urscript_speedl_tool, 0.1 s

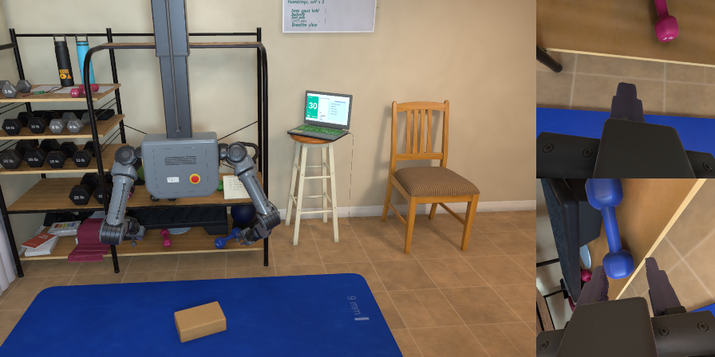R -166 1245 2169, -49 54 68, 46 83 -33, 46. L -726 1170 2054, 1 77 64, 100 0 -1, 0. Base. Camera 1462, 0 37 93, 100 0 0

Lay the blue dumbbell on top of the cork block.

speedl(in_tool([0.024, -0.051, 0.171, -0.02, 0.07, 0.05]), a=5) # right
rq_move(129) # right
speedl(in_tool([0.000, 0.000, 0.000, 0.00, 0.00, 0.00]), a=5) # left
rq_move(253) # left
set_base([0.000, 0.000, 0.00])
